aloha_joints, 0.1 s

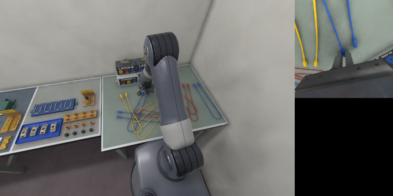R joints -6 53 90 -20 26 54, 561 19 32, 23 -13 -97, 51 86 0, 11. Torso joints 538. Base. Camera 12 139 753, 56 -12 -82, -20 -98 0
[-0.104, 0.929, 1.566, -0.352, 0.454, 0.940, 0.10, 0.538, 0.000, 0.000, 0.000]

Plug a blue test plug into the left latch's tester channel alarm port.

[-0.046, 0.887, 1.536, -0.226, 0.488, 0.620, 0.00, 0.538, 0.000, 0.000, 0.000]
